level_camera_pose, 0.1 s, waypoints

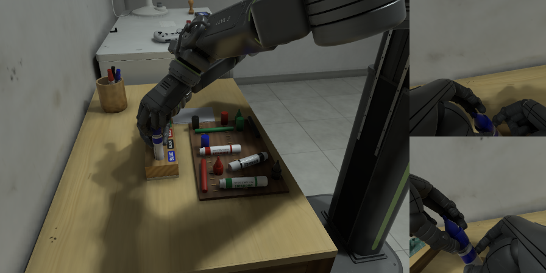R -110 367 555, 31 34 -89, -94 -2 -33, 7, tips 13 26 104, 13 53 105, 6 38 53, -9 36 47, -18 35 43. L -108 322 549, -16 97 16, 72 0 69, 26, tips 13 -20 105, 20 -59 105, 6 -59 105, -8 -34 55, -18 -32 50. Base. Camera 1195, -1 54 84, 100 1 0
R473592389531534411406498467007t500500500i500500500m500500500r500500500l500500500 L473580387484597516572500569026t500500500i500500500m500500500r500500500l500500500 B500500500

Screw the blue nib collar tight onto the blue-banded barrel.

R473592388530533411405499468000t502520493i503482493 L473581387485598516572500569025i500501500l500500499 B501500500
